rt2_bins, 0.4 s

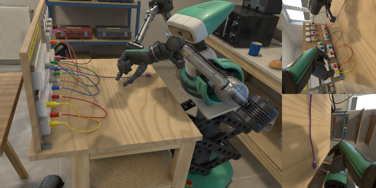R 380 -108 70, -67 -32 -67, 43 -90 0, 18, tips 15 23 125, 15 70 125, 6 43 74, -10 40 66, -21 39 60. L 551 268 181, 66 25 -71, -35 94 0, 18, tips 15 -24 124, 15 -70 125, 6 -44 74, -10 -40 66, -22 -39 60. Base. Camera 715 1016 569, -26 -83 -50, -96 25 9

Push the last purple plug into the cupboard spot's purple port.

0 113 129 112 128 130 82 206 128 128 128 128 128 128 128 128 128 128 128 128 128 128 128 128 128 128 128 128 128 207 128 128 128 128 128 128 128 128 128 128 128 128 128 128 128 128 128 128
